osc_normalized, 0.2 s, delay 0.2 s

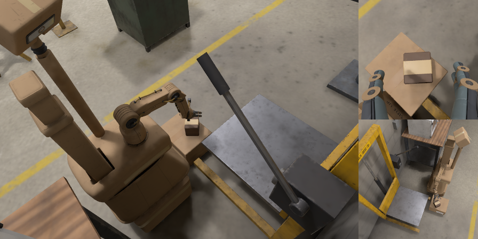R 442 74 409, 41 39 -83, 70 -72 0, 106, tips 0 -64 122, 10 62 123, -10 62 123. Camera -92 -675 1619, 30 51 -80, 76 -64 -12

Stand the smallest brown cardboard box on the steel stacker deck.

[0.001, 0.000, -0.084, 0.000, 0.000, 0.000, -1.00, 0.000, 0.000, 0.000, 0.000, 0.000, 0.000, 0.000, 0.000, 0.000]
